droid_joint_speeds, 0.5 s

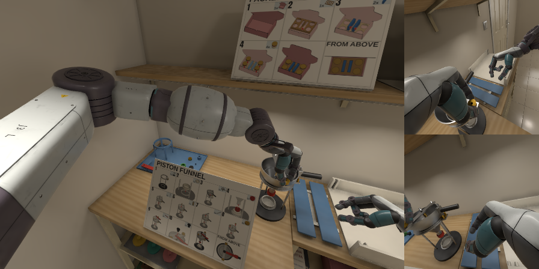R joints 58 100 -80 119 17 1 125, 517 -445 175, 27 71 -65, 93 -36 0, 10, tips 21 37 153, 23 80 154, 8 54 93. L joints 110 17 -105 103 84 -38 42, 568 -248 266, -20 -15 -97, -58 81 -1, 9, tips 22 -36 153, 24 -75 155, 9 -54 79. Torso joints 553. Base. Camera 139 9 695, 85 9 -52, 10 -99 0

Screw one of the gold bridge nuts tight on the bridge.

[0.00, 0.00, -0.01, 0.00, 0.00, 0.00, 0.00, 0.92, 0.000, 0.000, 0.000, 0.000, 0.000, 0.000, 0.000, 0.000, 0.000, -0.42, -0.12, 0.50, -0.47, 0.79, -0.65, -1.78, 1.00, 0.000, 0.000, 0.000, 0.000, 0.000, 0.000, 0.000, -0.004, -0.001, 0.001, 0.000, 0.000, 0.000]
